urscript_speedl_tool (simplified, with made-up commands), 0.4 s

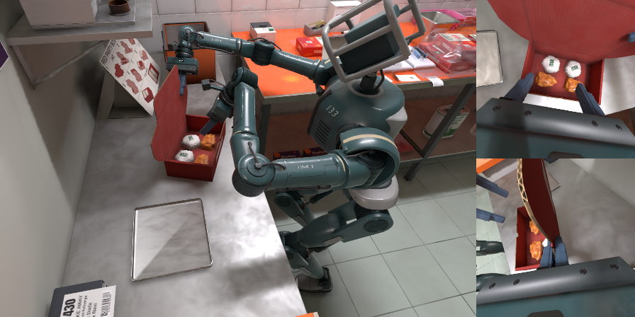R -197 586 921, -9 67 -73, -99 2 14, 3. L -84 597 756, -56 83 10, 16 0 99, 82. Base. Camera 1588, 2 71 70, 100 -3 0

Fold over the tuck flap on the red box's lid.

right: speedl(in_tool([-0.005, -0.025, 0.003, -0.15, 0.01, -0.15]), a=5)
right: rq_move(255)
left: speedl(in_tool([0.135, 0.051, -0.204, 0.00, 0.17, 0.01]), a=5)
left: rq_move(78)
set_base([0.000, 0.000, 0.000])
